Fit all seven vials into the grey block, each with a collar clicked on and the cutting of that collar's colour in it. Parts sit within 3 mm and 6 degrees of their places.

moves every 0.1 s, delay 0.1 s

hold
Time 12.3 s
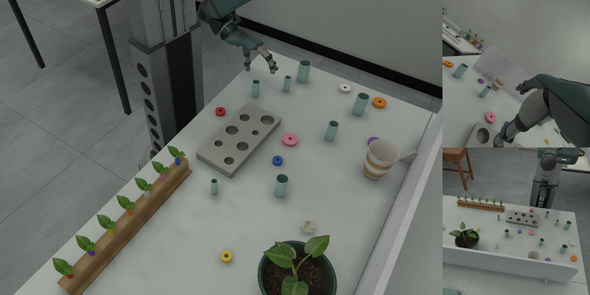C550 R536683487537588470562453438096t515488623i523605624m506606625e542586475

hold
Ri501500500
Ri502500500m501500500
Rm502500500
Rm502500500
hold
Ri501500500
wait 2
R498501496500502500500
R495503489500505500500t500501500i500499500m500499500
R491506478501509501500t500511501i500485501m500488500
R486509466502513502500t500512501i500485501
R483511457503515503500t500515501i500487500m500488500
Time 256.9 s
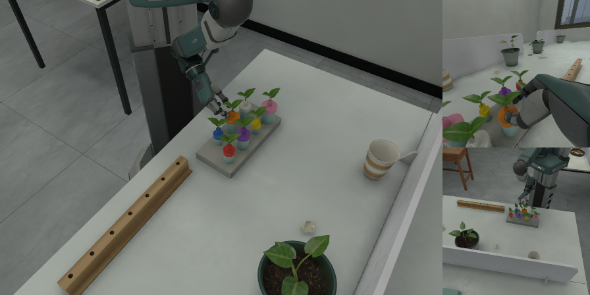C550 R508702462570571488483500401013t515527624i515567625m506543571e510606444

R469477493500514500500m500500502
R474479486500513500500m500500502
R485482479500510500500m500500502
R500486474
R513489472500500500500m500501502
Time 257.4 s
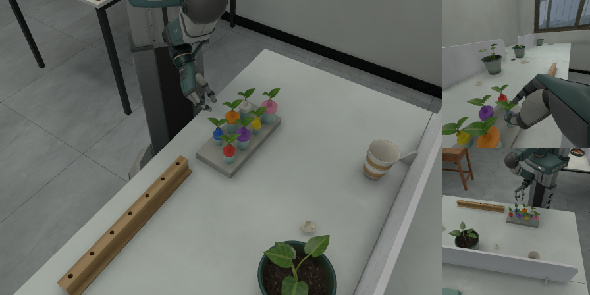C550 R496691454566571475464500407013t515527624i515567625m506543573e495598435

R517493475500498500500
R514499482500498500500
R508502490
hold
hold
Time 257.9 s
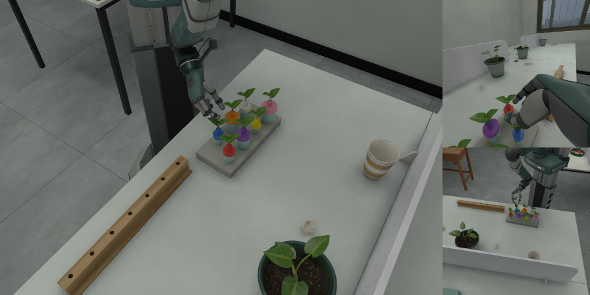C550 R503690445567571477467500406013t515527624i515567625m506544574e497585435

hold
hold
hold
hold
hold
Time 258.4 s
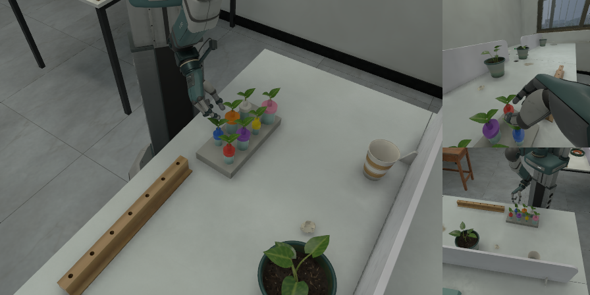C550 R503690445567571477467500406013t515527624i515567625m506544574e497584435

hold
hold
hold
hold
hold
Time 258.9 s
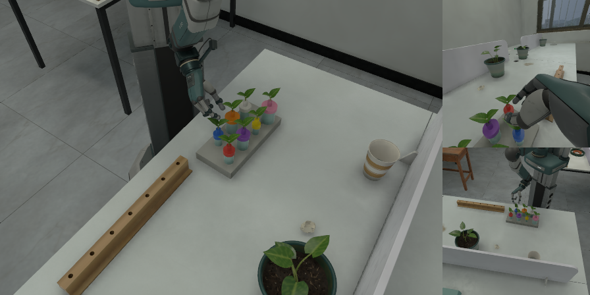C550 R503690445567571477467500406013t515527624i515567625m506544574e497584435

done
